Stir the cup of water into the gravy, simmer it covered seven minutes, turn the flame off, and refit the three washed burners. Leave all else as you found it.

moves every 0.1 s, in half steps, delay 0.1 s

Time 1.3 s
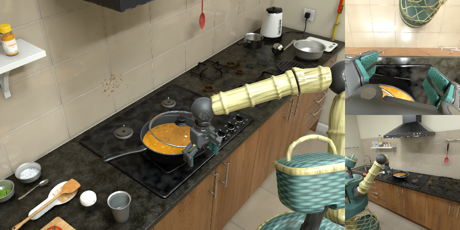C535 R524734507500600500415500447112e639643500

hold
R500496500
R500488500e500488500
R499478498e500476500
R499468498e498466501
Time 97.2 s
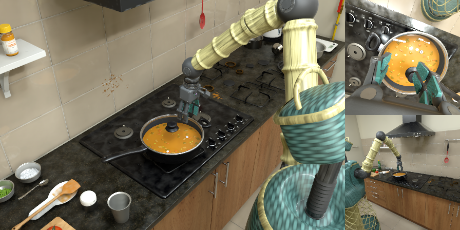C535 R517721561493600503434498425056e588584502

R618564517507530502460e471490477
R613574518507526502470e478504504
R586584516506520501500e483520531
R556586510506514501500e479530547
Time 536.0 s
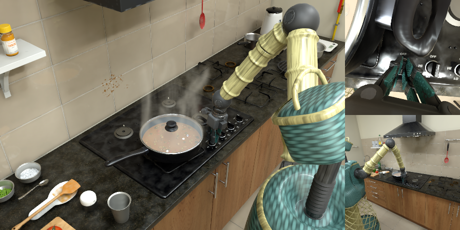C535 R544763571488599507580505560011e603605528

hold
hold
hold
hold
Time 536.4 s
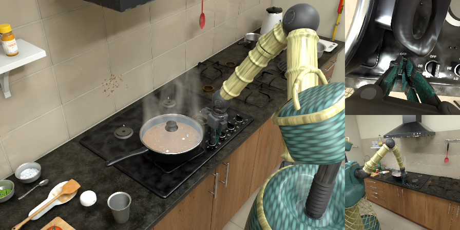C535 R544763571488599507580505560011e603605528

hold
hold
hold
hold
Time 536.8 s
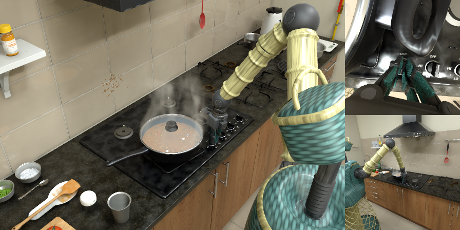C535 R544763571488599507580505560011e603605528

hold
hold
hold
hold
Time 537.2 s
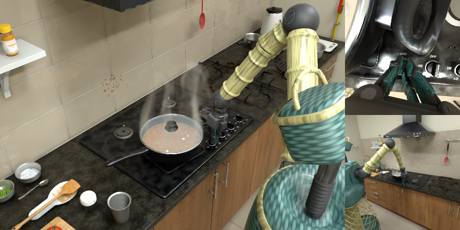C535 R544763571488599507580505560011e603605528

hold
hold
hold
hold
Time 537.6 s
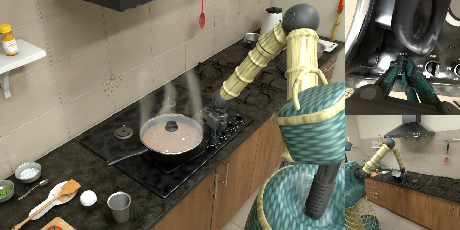C535 R544763571488599507580505560011e603605528

hold
hold
hold
hold
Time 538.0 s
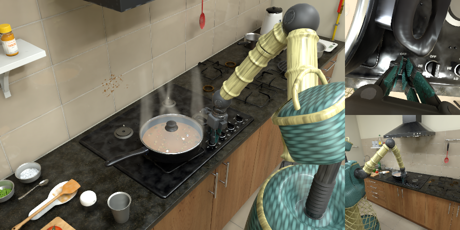C535 R544763571488599507580505560011e603605528

hold
hold
hold
hold
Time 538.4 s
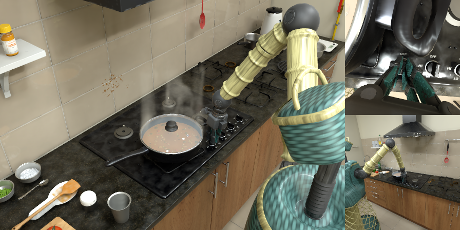C535 R544763571488599507580505560011e603605528

hold
hold
hold
hold
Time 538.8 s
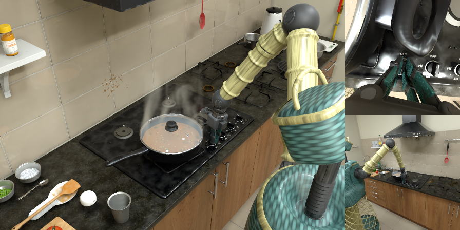C535 R544763571488599507580505560011e603605528

hold
hold
hold
hold
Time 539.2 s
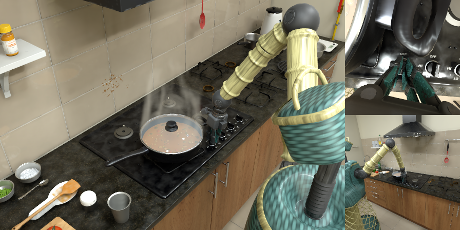C535 R544763571488599507580505560011e603605528

hold
hold
hold
hold
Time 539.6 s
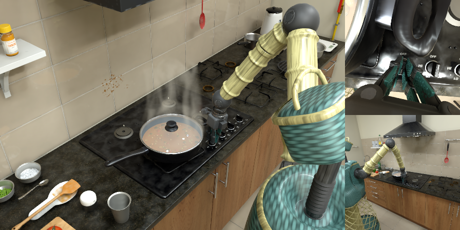C535 R544763571488599507580505560011e603605528

hold
hold
hold
hold
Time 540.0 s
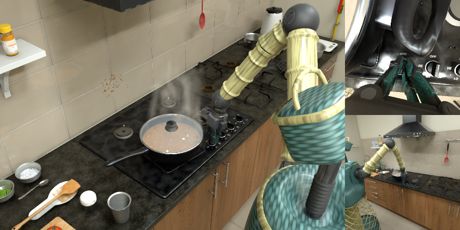C535 R544763571488599507580505560011e603605528

hold
hold
hold
hold
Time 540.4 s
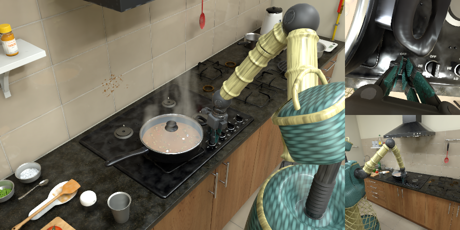C535 R544763571488599507580505560011e603605528

hold
hold
hold
hold
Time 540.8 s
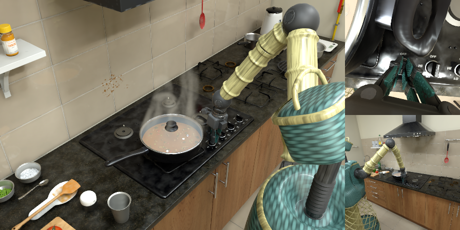C535 R544763571488599507580505560011e603605528

hold
hold
hold
hold
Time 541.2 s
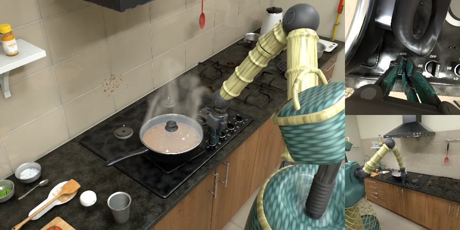C535 R544763571488599507580505560011e603605528

hold
hold
hold
hold
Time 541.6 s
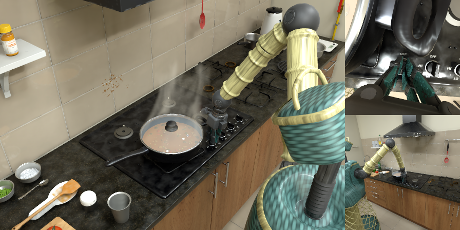C535 R544763571488599507580505560011e603605528

hold
hold
hold
hold
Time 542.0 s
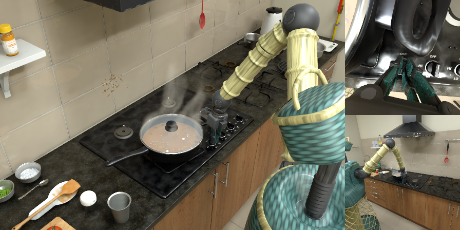C535 R544763571488599507580505560011e603605528

hold
hold
hold
hold
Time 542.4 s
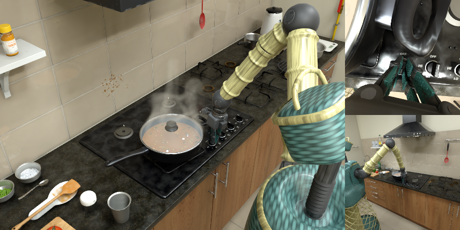C535 R544763571488599507580505560011e603605528

hold
hold
hold
hold
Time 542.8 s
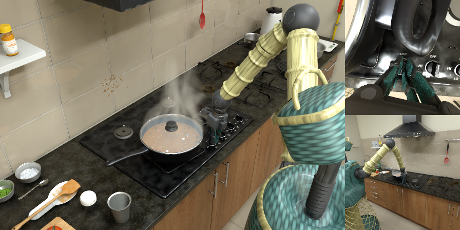C535 R544763571488599507580505560011e603605528

hold
hold
hold
hold
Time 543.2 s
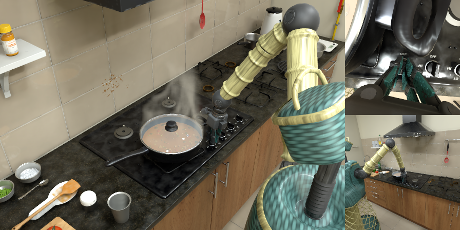C535 R544763571488599507580505560011e603605528

hold
hold
hold
hold
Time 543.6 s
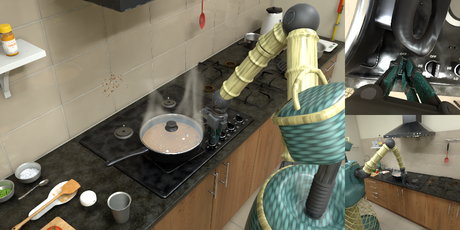C535 R544763571488599507580505560011e603605528

hold
hold
hold
hold
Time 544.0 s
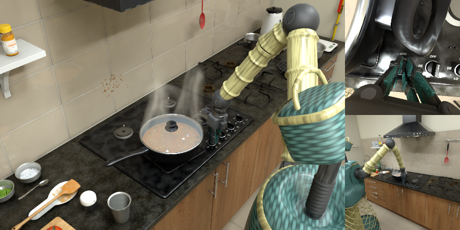C535 R544763571488599507580505560011e603605528

hold
hold
hold
hold
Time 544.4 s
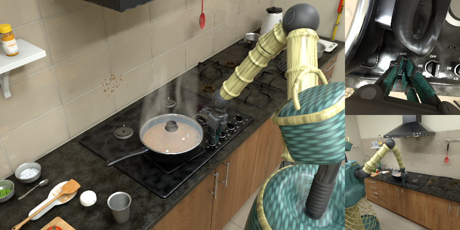C535 R544763571488599507580505560011e603605528

hold
hold
hold
hold
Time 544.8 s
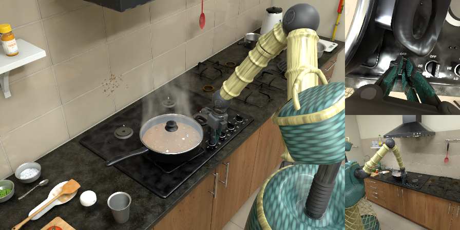C535 R544763571488599507580505560011e603605528

hold
hold
hold
hold
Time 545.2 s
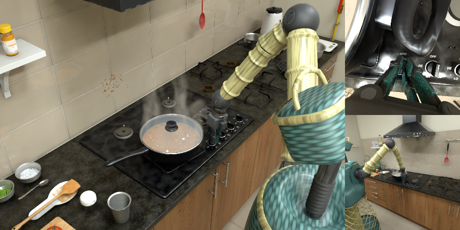C535 R544763571488599507580505560011e603605528

hold
hold
hold
hold
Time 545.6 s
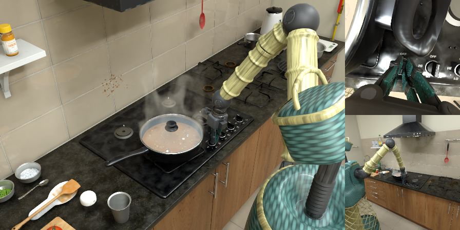C535 R544763571488599507580505560011e603605528

hold
hold
hold
hold
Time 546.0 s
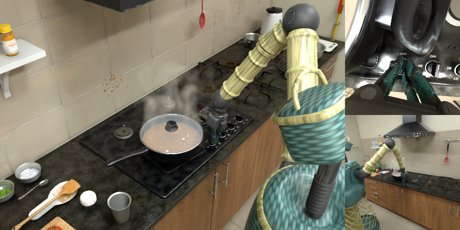C535 R544763571488599507580505560011e603605528

hold
hold
hold
hold
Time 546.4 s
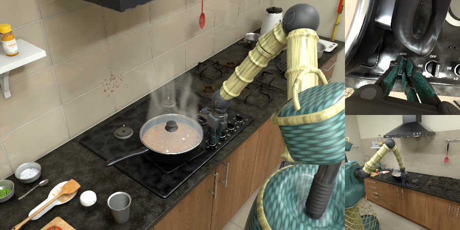C535 R544763571488599507580505560011e603605528

hold
hold
hold
hold
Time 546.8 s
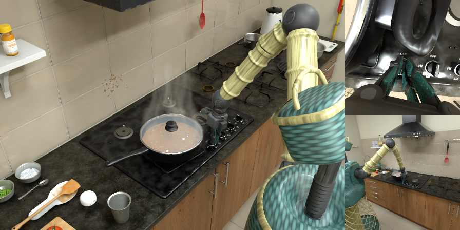C535 R544763571488599507580505560011e603605528

hold
hold
hold
hold
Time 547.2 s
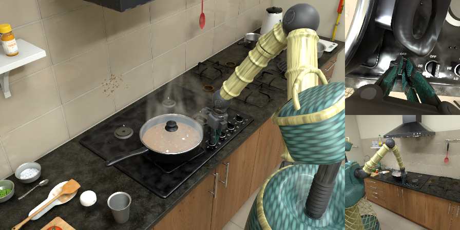C535 R544763571488599507580505560011e603605528

hold
hold
hold
hold
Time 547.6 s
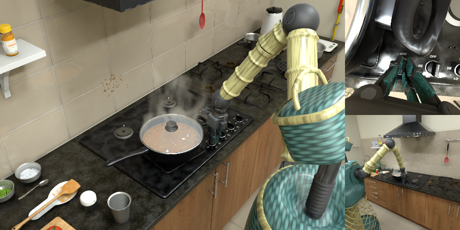C535 R544763571488599507580505560011e603605528

hold
hold
hold
hold
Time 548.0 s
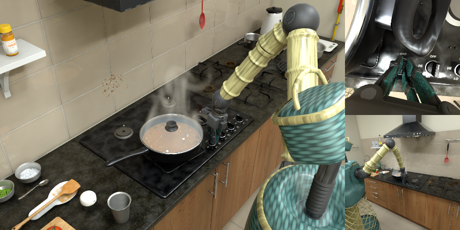C535 R544763571488599507580505560011e603605528

hold
hold
hold
hold
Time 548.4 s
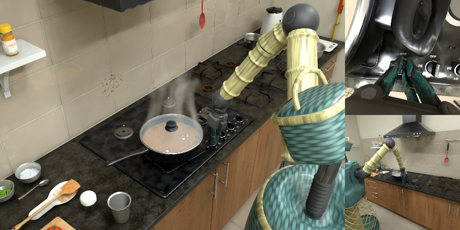C535 R544763571488599507580505560011e603605528

hold
hold
hold
hold
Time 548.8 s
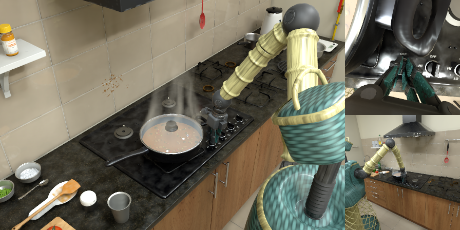C535 R544763571488599507580505560011e603605528

hold
hold
hold
hold
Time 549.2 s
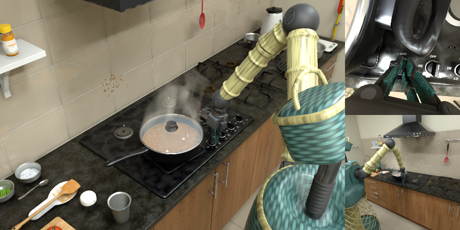C535 R544763571488599507580505560011e603605528

hold
hold
hold
hold
